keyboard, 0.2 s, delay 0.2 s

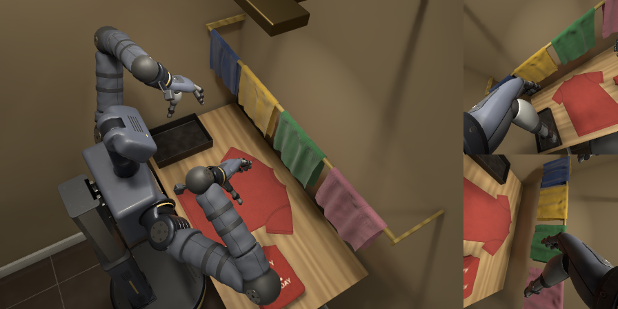R 67 909 552, 61 79 -7, 8 3 100, 96, tips 15 -12 123, 21 106 124, 4 106 125, -13 107 122, -28 104 102. L -116 820 787, 0 100 0, -83 0 -56, 96, tips 15 12 123, 21 -106 124, 4 -106 125, -13 -107 122, -28 -104 102. Base. Camera 2248, 3 81 59, 100 -4 0

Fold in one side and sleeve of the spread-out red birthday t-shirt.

R> d8 f32 w25 k5 q7 j1
